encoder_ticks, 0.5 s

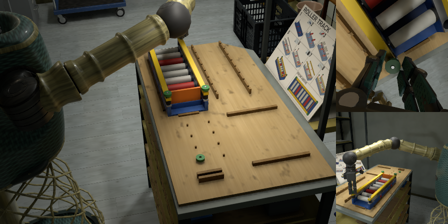R joints 105 0 75 68 -71 -82 -140, 811 233 121, 1 1 -100, -42 91 0, 35. Torso joints 630. Base. Camera 11 -1339 989, 33 73 -60, 89 -45 -5
3242,2048,2906,2823,1242,1114,456,35,630,0,0,2048

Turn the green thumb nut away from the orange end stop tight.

3242,2047,2905,2822,1243,1113,443,0,630,0,0,2048
